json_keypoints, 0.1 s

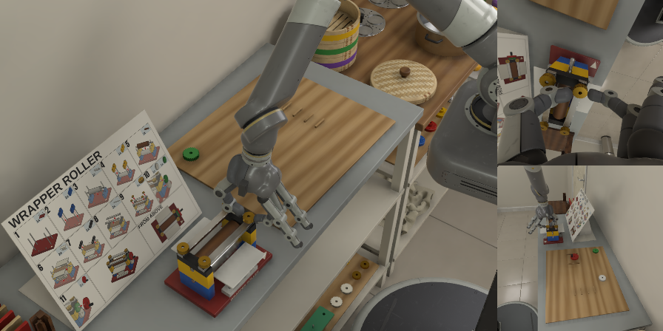R 478 333 142, 6 10 -99, -100 -7 -7, 24, tips 0 -25 158, 30 125 157, 0 23 160, -30 125 157. Base. Camera -48 1265 1397, 34 -61 -71, -88 -47 -2
{"arm": {"points": [470.6, 320.9, 261.5, 500.0, 334.6, 143.8, 456.1, 331.6, 140.8], "thumb": [0.0, -24.9, 157.6], "index": [30.3, 124.8, 157.0], "middle": [0.0, 22.6, 160.1], "ring": [-30.3, 124.6, 157.0]}, "base": [0.0, 0.0, 0.000]}

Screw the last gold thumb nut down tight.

{"arm": {"points": [468.6, 322.2, 261.3, 493.3, 335.6, 143.3, 458.9, 333.9, 141.0], "thumb": [0.0, -20.4, 157.6], "index": [30.3, 124.0, 157.1], "middle": [0.0, 18.1, 160.1], "ring": [-30.3, 124.3, 157.4]}}
